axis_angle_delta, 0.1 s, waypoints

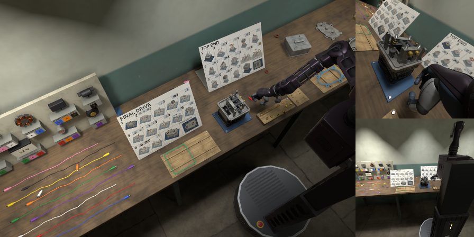R 446 -19 128, -9 20 -98, 89 45 1, 10, tips 15 23 90, 15 56 92, 6 36 62, -8 34 55, -18 33 50. Base. Camera -44 699 1407, 44 -20 -88, -49 -87 -5

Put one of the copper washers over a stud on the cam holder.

position: -1.4 -1.5 -2.3; rotation: -0.21 -0.14 0.97 19.6; gripper: 1.0; thumb: 0.0 0.1 0.0; index: 0.0 -0.1 0.0; middle: 0.0 0.0 -0.1; little: 0.0 0.1 -0.1
base: 0.0 0.0 0.0
